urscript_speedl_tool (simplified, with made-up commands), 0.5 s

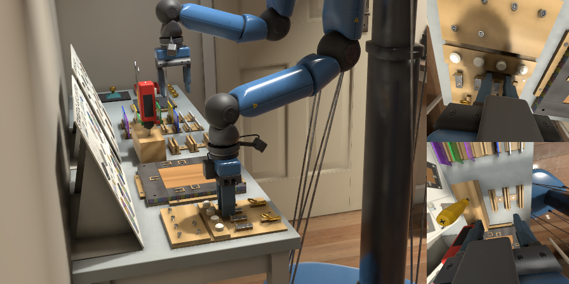R -130 400 1642, 1 100 0, 96 -1 26, 64. L 3 560 1175, 0 100 0, -24 0 97, 26. Base. Camera 585, -2 33 95, 100 5 0

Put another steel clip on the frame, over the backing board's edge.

right: speedl(in_tool([0.000, 0.000, 0.000, 0.00, 0.00, 0.00]), a=5)
right: rq_move(82)
left: speedl(in_tool([0.000, 0.000, -0.001, 0.00, 0.00, 0.00]), a=5)
left: rq_move(255)
set_base([0.000, 0.000, 0.000])
